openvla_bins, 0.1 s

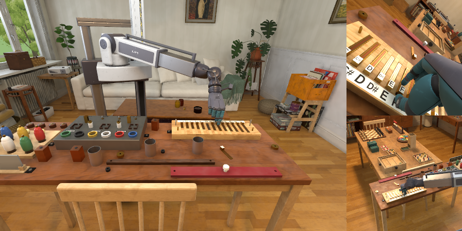R 218 27 825, -2 91 41, 0 41 -91, 3, tips 14 33 121, 16 69 122, 7 32 70, -8 28 65, -17 31 56. Base. Camera 426, 2 -90 -44

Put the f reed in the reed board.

128 128 127 128 128 128 20 128 128 129 128 128 128 128 128 128 128 128 128 128 128 128 128 128 128
